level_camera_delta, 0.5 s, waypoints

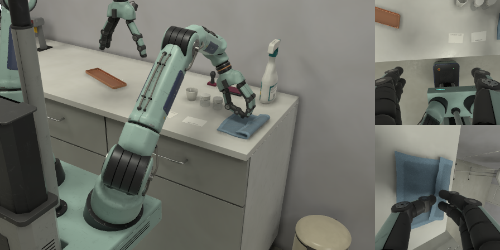R 238 708 1467, 46 85 -26, 74 -53 -41, 4, tips 0 -14 176, 15 12 178, -15 12 178. L -233 481 1532, 0 100 0, 86 0 -51, 152, tips 0 92 177, 15 -91 178, -15 -91 178. Camera 766, 1 46 89, 100 -2 0

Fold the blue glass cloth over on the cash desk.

R496486502504448536510t500493500i500507500m500507500 L500500500
